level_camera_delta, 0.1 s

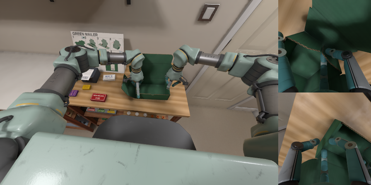R 215 515 403, 0 100 0, -100 0 5, 30, tips 0 -24 146, 21 10 145, -20 10 145. L -16 557 427, 0 100 -4, -91 2 40, 67, tips 0 11 145, 93 -55 131, -3 -5 142. Base. Head 6 56. Camera 1454, 0 83 55, 100 0 0

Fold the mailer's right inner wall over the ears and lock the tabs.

R502513499499500499504t500500501i500505503m499504503 L499503501501500500510t500509497i499500501m494496500 B500500500
